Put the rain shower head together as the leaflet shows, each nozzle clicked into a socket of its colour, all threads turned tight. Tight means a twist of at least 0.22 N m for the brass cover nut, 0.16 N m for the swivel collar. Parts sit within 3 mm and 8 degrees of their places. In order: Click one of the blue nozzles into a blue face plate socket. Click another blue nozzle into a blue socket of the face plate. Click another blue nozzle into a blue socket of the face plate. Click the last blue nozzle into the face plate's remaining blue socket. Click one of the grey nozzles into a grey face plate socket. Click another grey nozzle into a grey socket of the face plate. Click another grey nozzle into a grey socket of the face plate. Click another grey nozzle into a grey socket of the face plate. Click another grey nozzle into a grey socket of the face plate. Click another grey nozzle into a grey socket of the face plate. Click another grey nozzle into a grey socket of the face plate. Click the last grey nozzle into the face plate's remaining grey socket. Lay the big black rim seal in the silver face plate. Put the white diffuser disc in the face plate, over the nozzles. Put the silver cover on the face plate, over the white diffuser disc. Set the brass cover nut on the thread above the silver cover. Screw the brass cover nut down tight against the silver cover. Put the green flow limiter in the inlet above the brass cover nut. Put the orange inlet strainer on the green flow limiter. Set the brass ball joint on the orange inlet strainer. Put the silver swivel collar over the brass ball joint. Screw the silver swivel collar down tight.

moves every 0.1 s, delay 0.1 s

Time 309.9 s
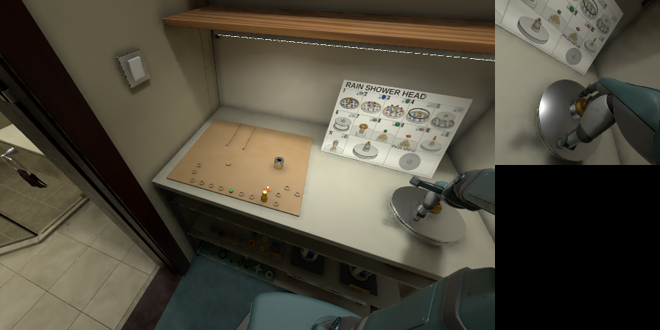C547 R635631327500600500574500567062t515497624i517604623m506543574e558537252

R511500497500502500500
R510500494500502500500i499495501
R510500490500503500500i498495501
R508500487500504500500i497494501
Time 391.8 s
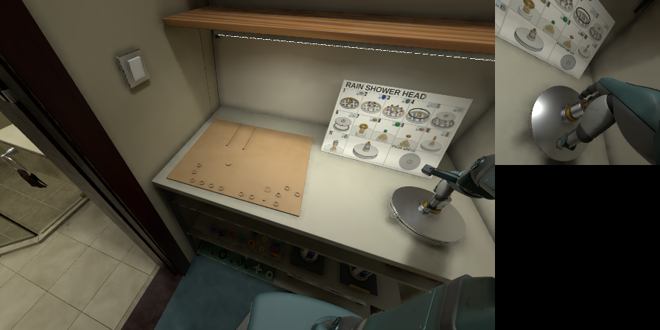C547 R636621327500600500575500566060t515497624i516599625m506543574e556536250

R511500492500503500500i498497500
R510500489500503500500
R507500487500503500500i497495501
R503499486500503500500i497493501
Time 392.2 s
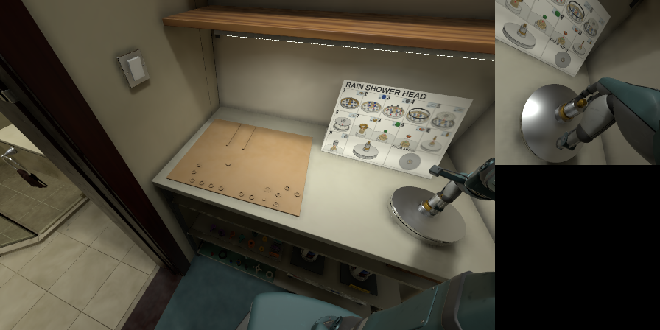C547 R640621325500600500577500564060t515497624i516600624m506543574e557537250

R500500485500503500500i498492502
R497500486500502500500i500490502
R494500488500501500500
R491500491i502491502
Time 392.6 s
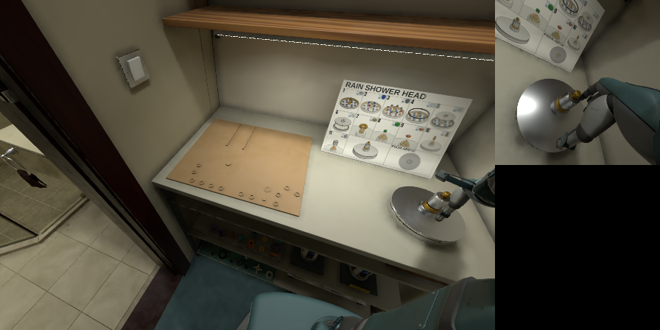C547 R641620320500600500579500561060t515497624i513599625m506543574e555536248

R488501493
R487501497500498500500
R487500501i502499500
R488500505500497501500i502501500
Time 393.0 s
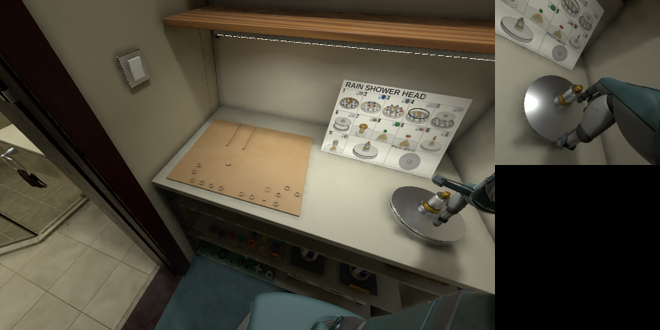C547 R637621317500600500579499561056t515497624i514591626m506543574e551536245

R489500507499497501500i501503500
R492500510500496500500i501504499
R494500512500497500500i500504499
R497500513500497500500i500506499
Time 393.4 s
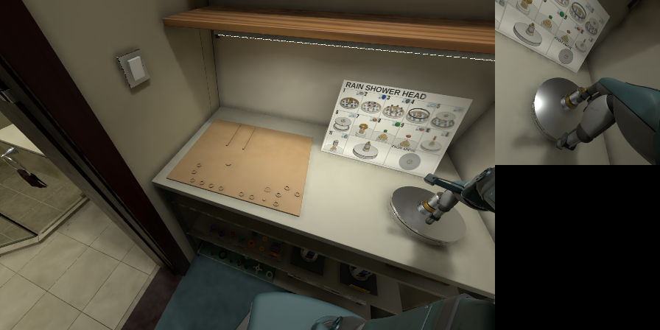C547 R632620320500600500576500565056t515497624i516591626m506543574e550536245

R500500513500498500500i500506499
R503500512500498500500i500508499
R506500511
R509501508i499506499
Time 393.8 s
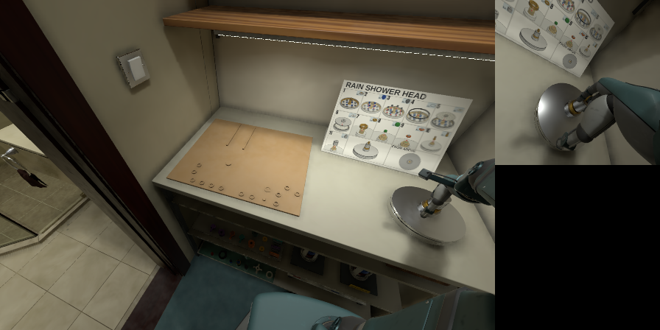C547 R632620324500600500574500567057t515497624i516594626m506543574e553536247

R511500506500501500500
R511500502500502500500
R512500499500502500500
R511500495500503500500i499499500
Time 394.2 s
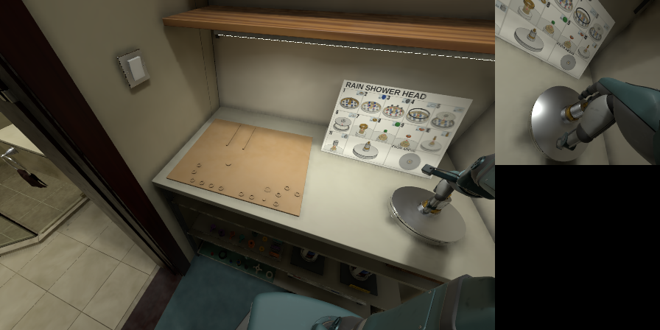C547 R636621327500600500575501567060t515497624i515600625m506543574e556536250

R510500493500503500500i499497500
R509500490500503500500i499496500
R506500488500503500500i499495500
R503500487500503500500i499494501
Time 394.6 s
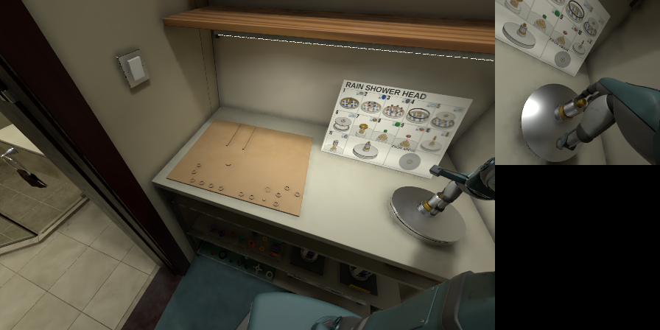C547 R641621324499600500577501563061t515497624i515601624m506543574e557537250

R500500486500503500500i499492502
R497500487i500491502
R494500488i500490502
R491500491
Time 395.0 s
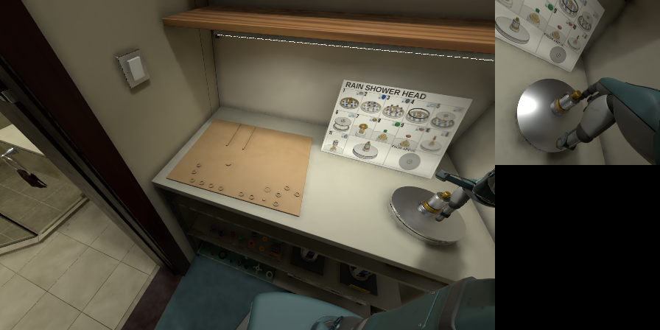C547 R641621320500600500579500561060t515497624i514600624m506543574e555536248

R489501494i502492502
R492500497
hold
Ri502500500
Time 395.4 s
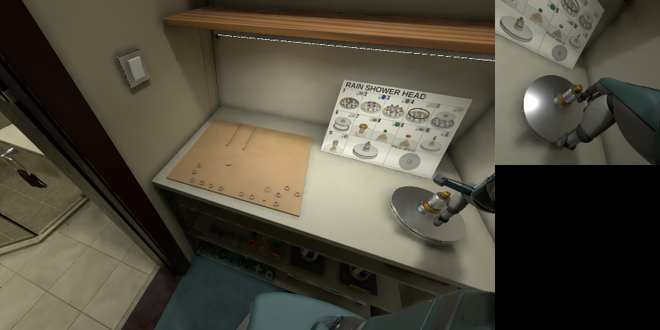C547 R638621317500600500579500561056t515497624i514591626m506543574e552536246

Ri502501500
R499500501i502502500
R494500502500499500500i501503500
R490500503500498500500i501504500
R488500506500497499500i502504500
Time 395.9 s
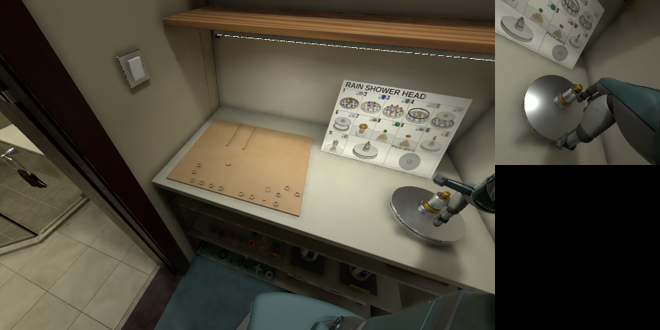C547 R637621317499600500579501561057t515497624i514593626m506543574e551536246

R488500509500496499500i503504500
R490500512500496500500i503506499
R493500514500496500500i503507499
R496500515500497500500i502507498
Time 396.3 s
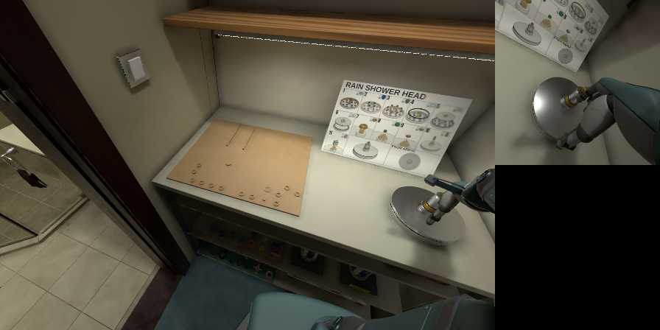C547 R633621319500600500577500564056t515497624i515592627m506543574e550536245

R499500514500497500500i501509498
R503500514
R506500512i499508498
R508500509
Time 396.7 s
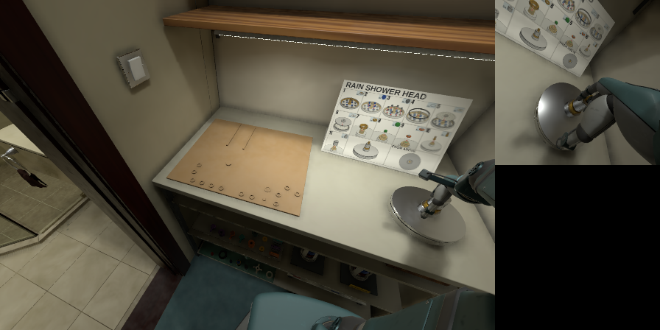C547 R632621324500600500574500567058t515497624i517596626m506543574e553536247

R510500506i498499500
R511500503500501500500i498497501
R512500500500502500500i499496501
R511500496500503500500i499496501
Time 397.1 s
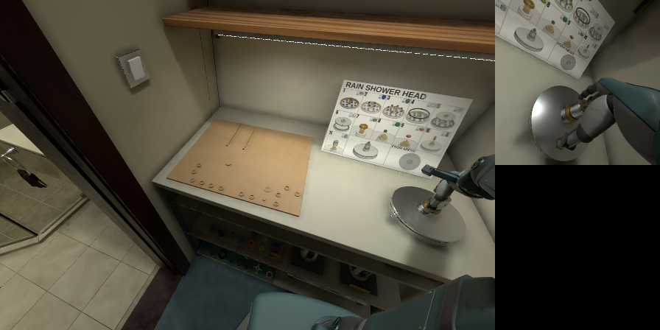C547 R636621327500600500574500567060t515497624i516599625m506543574e556536250

R510500492500503500500
R509500489500503500500
R507500487500503500500i498495501
R503500486500503500500i498493501
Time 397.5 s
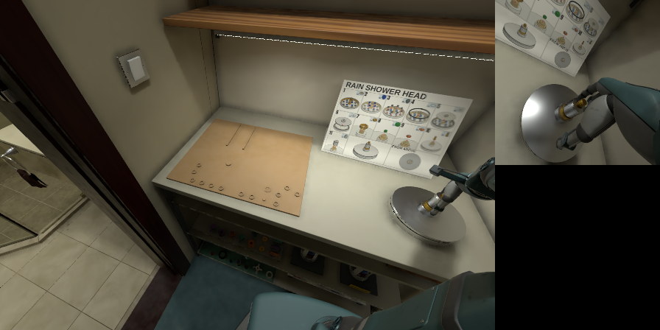C547 R641620325500600500577500564060t515497624i516600625m506543574e557537250

R500500485500503500500i499492501
R497501486i500491501
R493501488500501500500i501491501
R490500491
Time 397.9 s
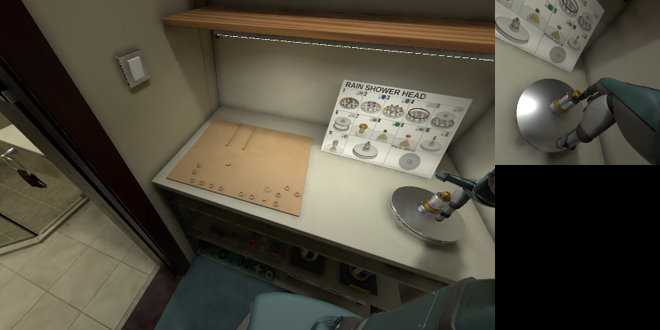C547 R641621319500600500579500561059t515497624i513598625m506543574e554536248

R489500494i502493502
R488500498499498500500
R487500501i501499501
R488500504500497500500i501501500
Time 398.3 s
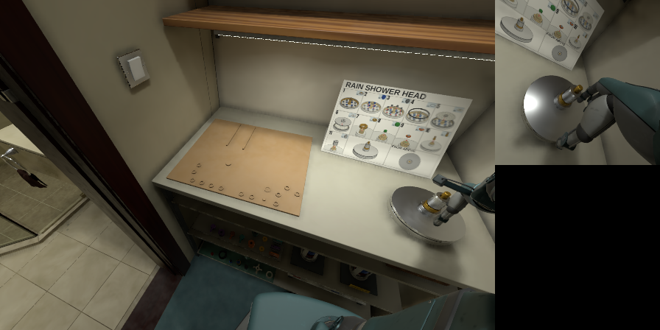C547 R637621317500600500579500561055t515497624i514591626m506543574e551536246

R489500507500497500500i501504499
R492500510500497500500i500505499
R494500512500497500500i500505499
R497500513500497500500i500506499
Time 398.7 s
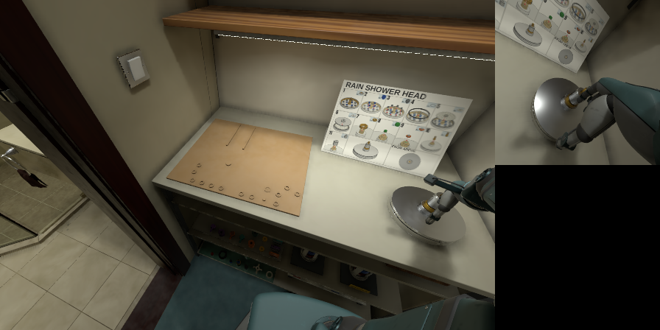C547 R633621319500600500576500564056t515497624i515592626m506543574e550536244

R500500513500498500500i500507499
R503500513500498500500i500509499
R506500512
R509500509i500508498
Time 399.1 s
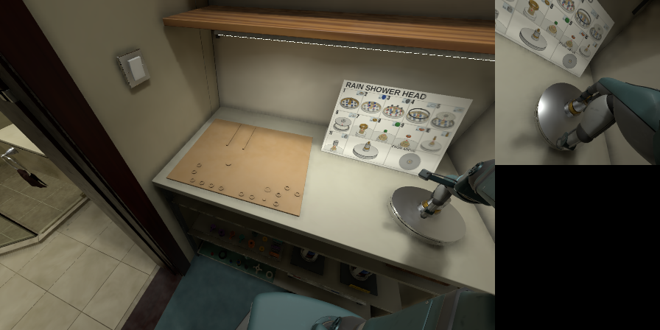C547 R632620325500600500574500568058t515497624i516595626m506543574e553536247

R511500506500501500500
R512500502500502500500i500500499
R512500499500502500500i499498500
R511500496500503500500i499496501
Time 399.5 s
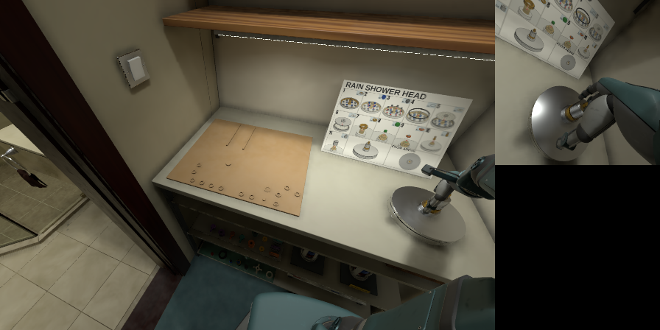C547 R637621327500600500575500566060t515497624i516600624m506543574e557537250

R510500493500503500500
R509500490500503500500i499495501
R507500487500503500500
R503500486500503500500i499493502
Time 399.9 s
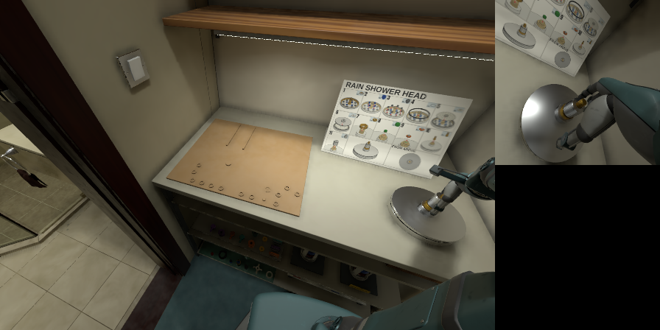C547 R641620325500600500577500564060t515497624i516600624m506543574e557537250

R500500486500503500500i499492502
R496500487i500491502
R493501488i500491502
R491501491i501491502
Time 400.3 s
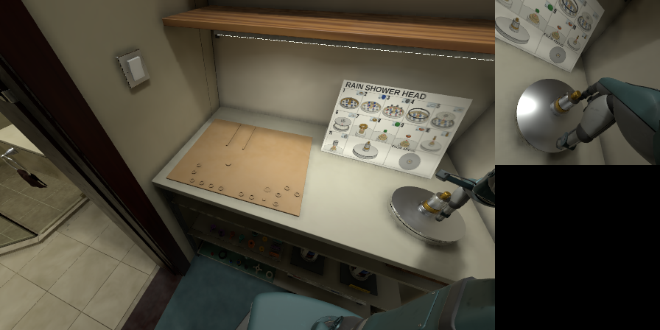C547 R641620320500600500579500561060t515497624i514600625m506543574e555536248

R490500494i502492501
R493500497
Ri502499500
Ri501504499
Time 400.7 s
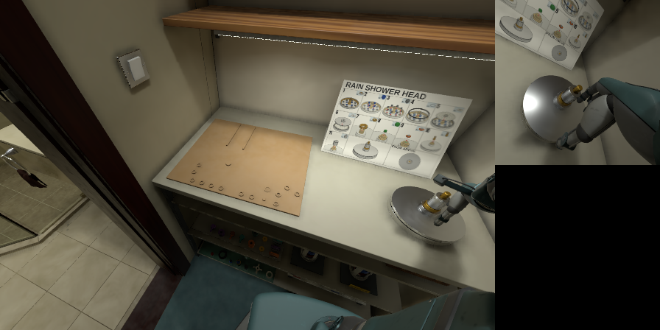C547 R638621317500600500579500561055t515497624i515590626m506543574e552536246

Ri500506499
R498500501i500507499
R494500501500499500500i500508499
R490500502500498500500i501508499
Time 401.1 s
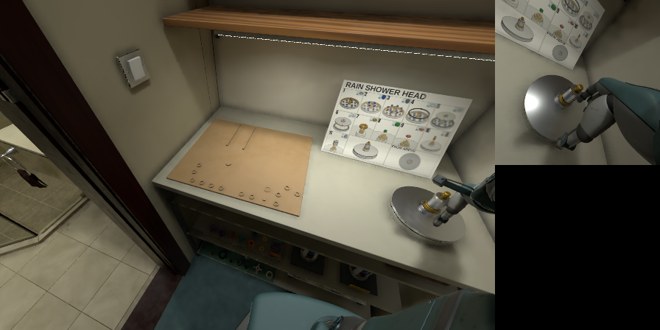C547 R637621317499600500579500561057t515497624i514593626m506543574e552536246

R488499505500497500500
R488499509500496499500i503505500
R490499513500496499500i504505500
R491498516500496500500i506505500
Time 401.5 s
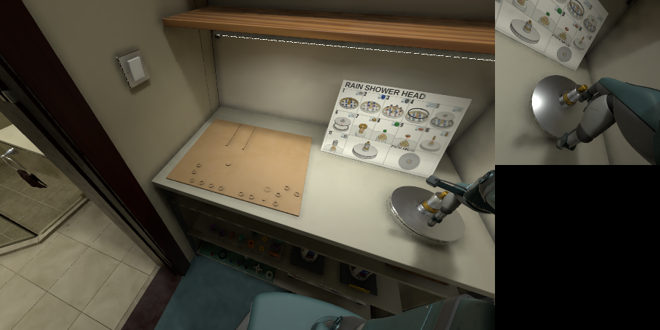C547 R633621318500600500577500563058t515497624i512596625m506543574e550536245

R495499517500496500500i505505499
R499500517
R502501516500498500500i503509498
R505501514500498499500i502512497
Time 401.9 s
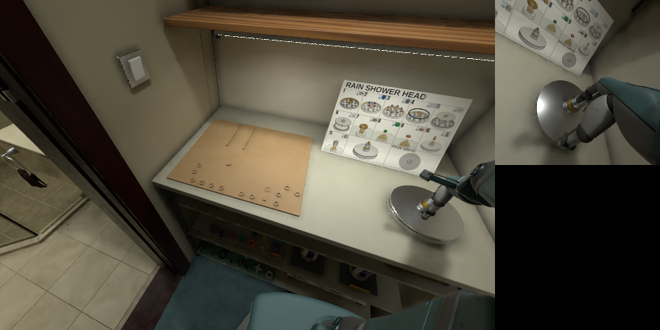C547 R632620323499600500575501566055t515497624i517590627m506543574e552536246

R509501511i501512497
R511500507500501500500i500508498
R512500502
R512500499500502500500i497497501
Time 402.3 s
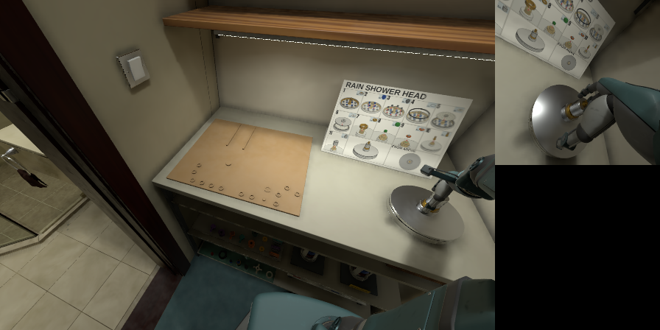C547 R636621327500600500574500567062t515497624i519603624m506543574e555536249

R511500496500503500500i496494501
R511500493500503500500i498493501
R509500490500503500500i497492501
R506500487500503500500i497492502
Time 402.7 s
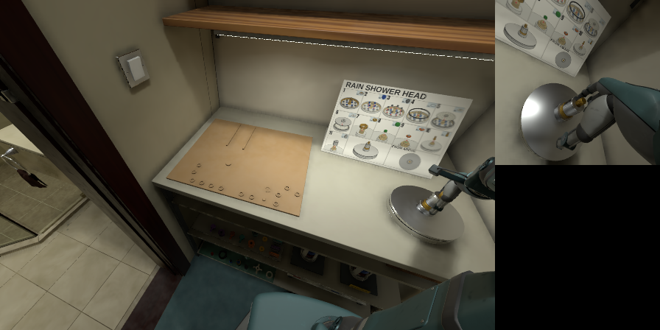C547 R640621325500600500577500564061t515497624i517602624m506543574e557537250

R502500486500503500500i498491502
R500500486500503500500i499491502
R497500487i500492501
R493500489
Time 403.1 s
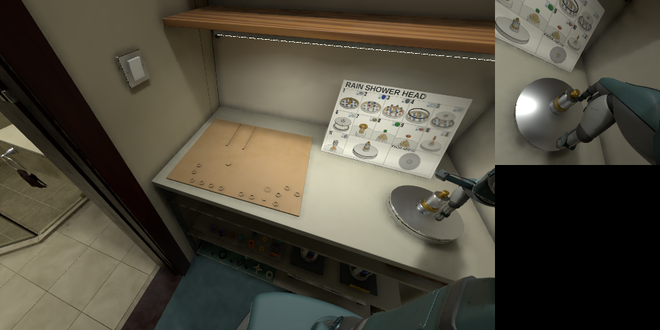C547 R641621320500600500579500561057t515497624i514594626m506543574e556536249

R491500492i501499500
R490500494i501504500
R489500497500499500500i501505500
R488500500500498500500
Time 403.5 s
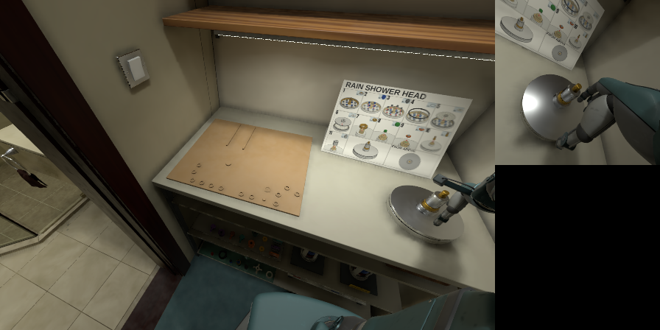C547 R637621317500600500579500561057t515497624i515594626m506543574e552536246

R489500504500497500500
R490500507500497500500
R492500510500497500500
R493500511500497500500
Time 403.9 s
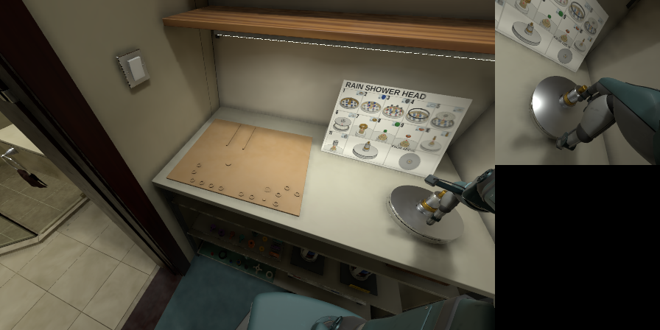C547 R633621318500600500577500564058t515497624i514595626m506543574e550536244

R496500508i501503499
hold
Ri501504499
Ri501505499
R499500501i501505499
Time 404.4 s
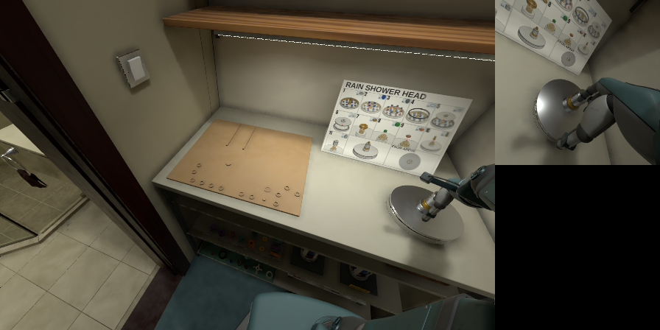C547 R631620321500600500576500566057t515497624i515594626m506543574e550536244

R495497501500499500500i501505499
R493492500499498500500i500505499
R497480501i500501500
R505470505499498499500i499498500
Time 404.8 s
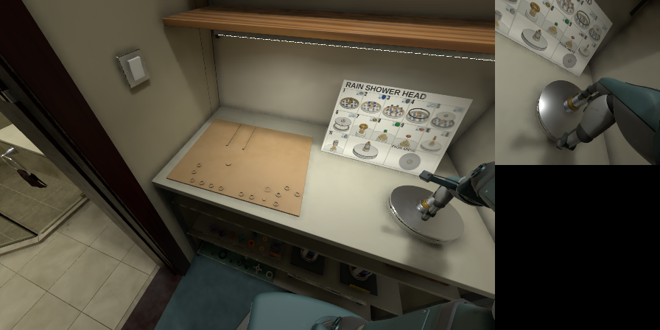C547 R630618321500600500574500567060t515497624i516599625m506543574e549536243

R519478512498496498500
R530492517496495497500
R532500517496494496500
R527500514497495496500
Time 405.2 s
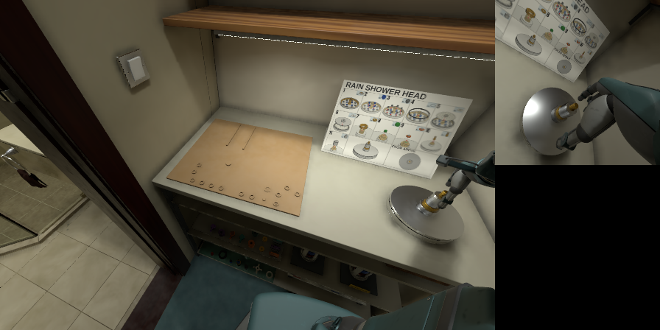C547 R639610326503600496570501571058t515497624i515596625m506543574e553536247

R518500510498496497500
R512500506
R506500503500499499500
hold
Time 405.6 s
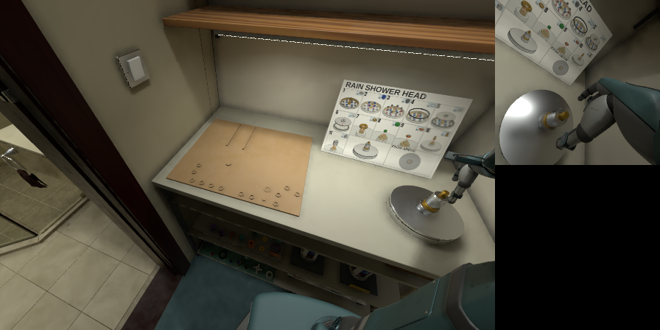C547 R646610330507599493567501575058t515497624i515596625m506543574e560537253

R500500500
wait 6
Ri500500501m500500501
Rt501498500i502503500m499501511
Rt501495500i506506500m498514534
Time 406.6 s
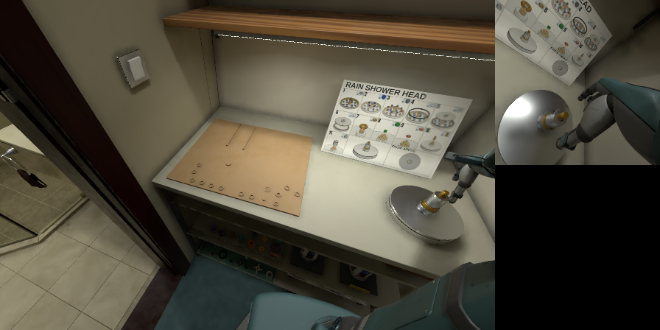C547 R646610330508599493566500575059t515497624i515597625m506543575e561537253

Rt501493499i507508499m499544547
Rt500494499i506506499m501558537
Rt500496499m502542516
Ri502501500m502525502
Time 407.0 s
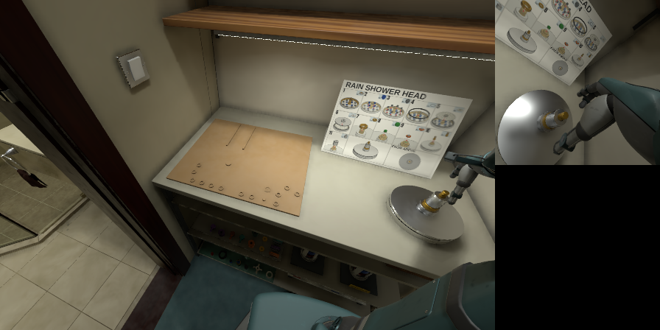C547 R646610330508599493566500575094t515489623i523605624m505591626e561537253

hold
hold
R500503500499498499500t500511501i500488501m500490499
R499506501498497498500
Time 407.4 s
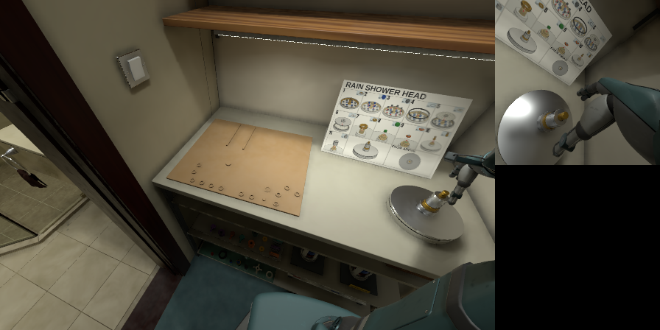C547 R646611330508599493566500575096t515490624i524603625m507603626e561537253

R499509502498496498500t500514501i500487500m500489500
R499510502498495498500t500512500i500489500m500488500
R499510502498495497500t500513500i500488500m500488500
R498510501498495497500t500512500i500488500m500488500
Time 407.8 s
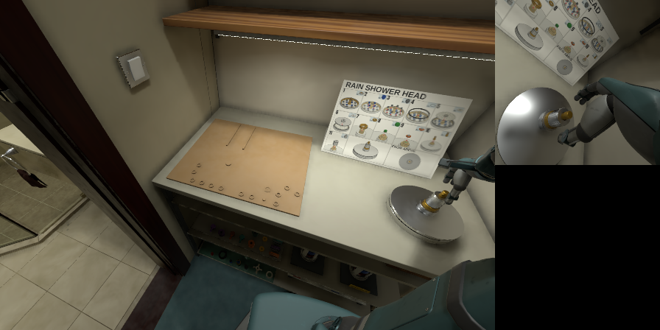C547 R646614330512599491561500579068t515505625i524587625m507589625e561537254

R498510501498495497500t500502500i500499500m500499500
R499510502498495497500t500506500i500498500m500498500
R500509502t500503500i500497500m500496500
R499509501499498499500
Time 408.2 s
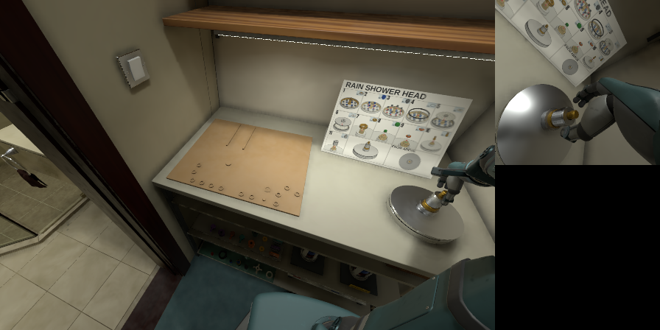C547 R646619331517598489555500583051t515515625i524580625m507581625e562538255

R499508500i500499500m500499500
R500506500500500500500t500507499i500497499m500497499
R500503500t500502500i500498500m500498500
R500501500t500506499i500496499m500495499
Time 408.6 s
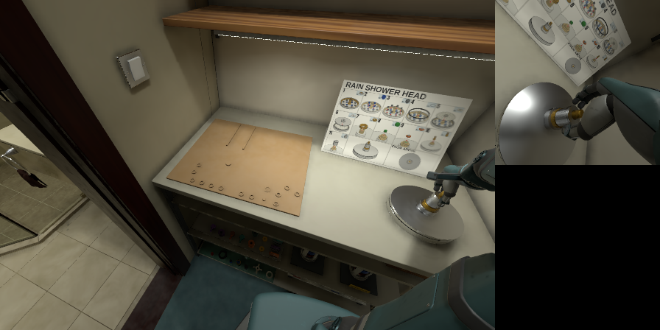C547 R646622331517598489554500584043t516519624i524576625m507577625e563538256

Rt500497500i500501500m500500501
Rm500501500
Ri500502501
Rm500501500
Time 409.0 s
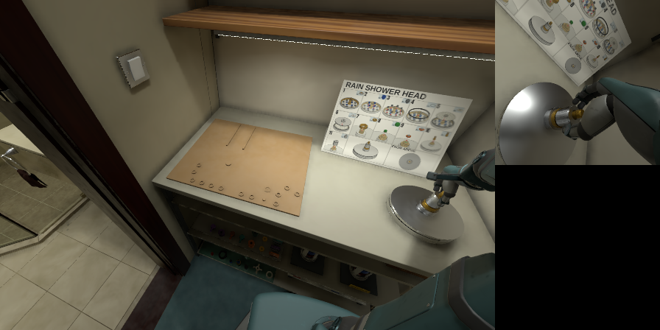C547 R646622331517598489554500584046t515516624i524577626m507577625e563538256

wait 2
Rt500505500i500495500m500495500
hold
Rt500505500i500494500m500495500
Rt500504500i500494500m500495500
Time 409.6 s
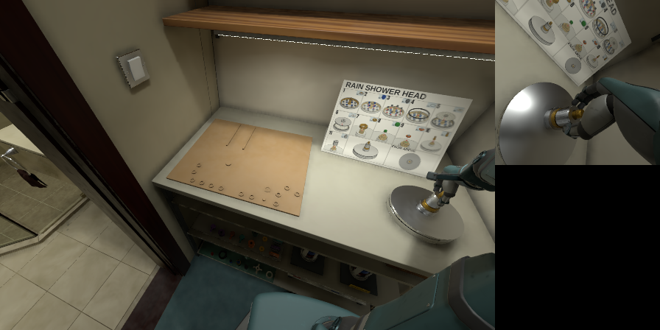C547 R646622331517598489554500584038t515520624i524573626m507573625e563538256

Rt500503500i500494500m500495500
Rt499500500i500494500m500498500
Rt501514497i499492498m499494498
Rt503530490i498485495m499486494
Rt505542482i497479492m499480491
R500500500t503534487i498483494m500484493
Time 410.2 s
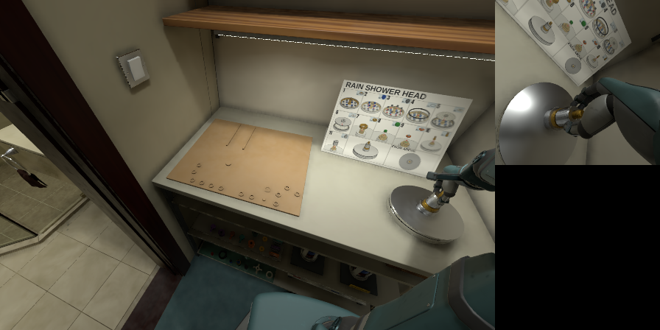C547 R646622331517598489554500584029t516524624i524568625m506569625e563538256

Rt504536486i497480493m500482493
hold
R500500500500501501500t504540483i496478492m499480492
R500500500501503502500t504541482
R501500500503506503500i497478492
R502500499503507504500
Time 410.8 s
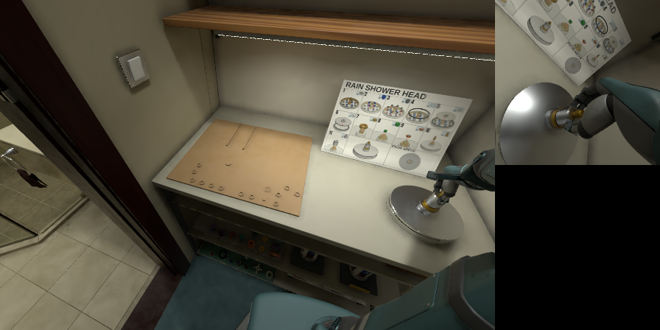C547 R646622331515598489556500583029t515524624i523567625m506568625e563538256

R502500499503508504500
R502500499504508504500
R502500499504508504500
R502500499504508504500t509541482
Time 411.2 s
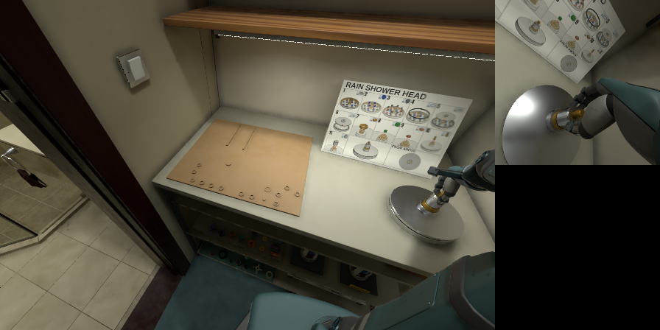C547 R646622331509599493565500576028t512524624i525566625m506568625e563538256

R502500498504508504500
R502500498504508504500
R502500498504509504500t512541482
R502500498504509504500
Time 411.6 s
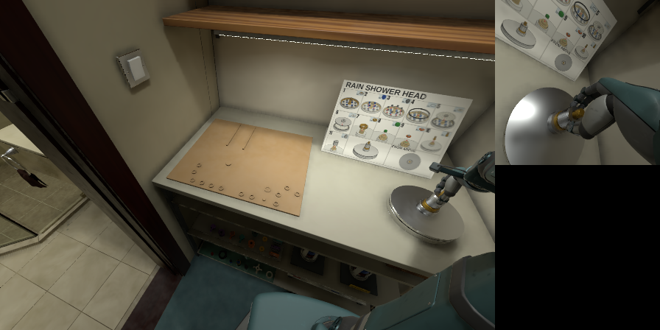C547 R646622331502600498573500568028t511525624i525566625m506569625e563538256

R502500498504508504500
R502500498504508503500
R502500498505509503500
R502500498505509503500t513541482i495479492
